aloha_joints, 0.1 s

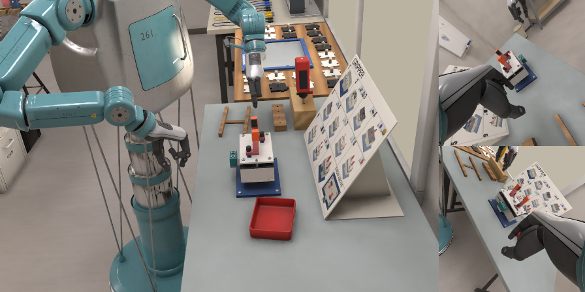R joints 3 69 -25 127 67 -48 -15, 329 -252 953, 0 0 -100, 58 82 0, 12, tips 15 28 124, 15 66 125, 6 44 74. L joints 20 50 -41 129 50 -63 -1, 339 146 954, 0 -1 -100, -55 84 0, 31, tips 15 -15 125, 15 -79 126, 6 -44 75. Torso joints 412. Base. Camera 1004 -1034 1599, -49 71 -51, 85 52 -9
[0.343, 0.873, -0.721, 2.253, 0.866, -1.098, -0.022, 0.33, 0.015, -0.015, 0.125, 0.015, -0.079, 0.126, 0.006, -0.044, 0.075, 0.044, 1.208, -0.434, 2.220, 1.172, -0.830, -0.269, 0.13, 0.015, 0.028, 0.124, 0.015, 0.066, 0.125, 0.006, 0.044, 0.074, 0.412, 0.000, 0.000, 0.000]

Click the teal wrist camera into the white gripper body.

[0.263, 1.052, -0.647, 2.249, 1.002, -0.957, -0.112, 0.32, 0.015, -0.015, 0.125, 0.015, -0.079, 0.126, 0.006, -0.044, 0.075, 0.045, 1.207, -0.435, 2.220, 1.171, -0.832, -0.268, 0.13, 0.015, 0.028, 0.124, 0.015, 0.066, 0.125, 0.006, 0.044, 0.073, 0.412, 0.000, 0.000, 0.000]
